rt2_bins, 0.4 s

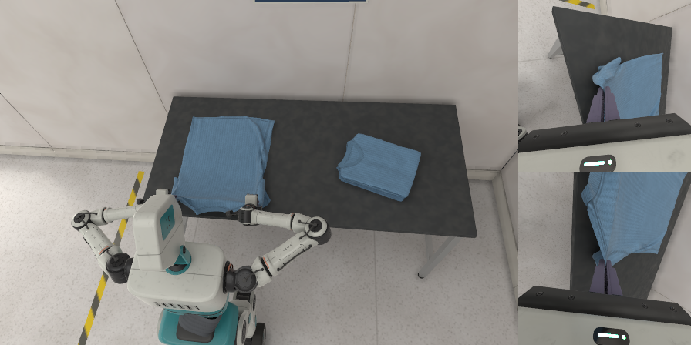R 460 -205 914, 60 0 -80, 80 0 60, 3. L 463 188 915, 60 0 -80, 80 0 60, 4. Base. Camera -326 -461 2553, 50 14 -86, 11 -99 -9

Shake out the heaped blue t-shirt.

0 100 128 101 128 139 128 244 100 128 100 129 138 128 245 128 128 128
